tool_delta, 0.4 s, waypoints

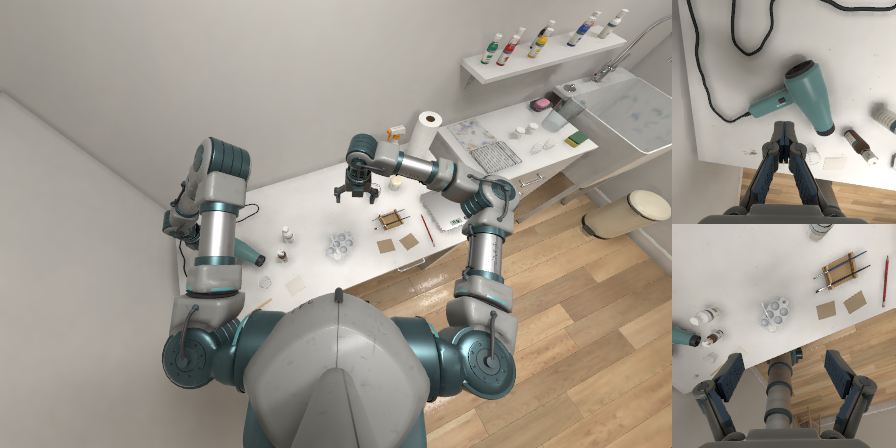R 63 628 392, 0 100 0, 100 0 -4, 96. L -460 805 288, 1 100 -1, 84 0 54, 0. Base. Head 2 64. Camera 970, 0 90 44, 100 0 0

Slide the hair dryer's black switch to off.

R499499500 L511490550500501493500 B500500500
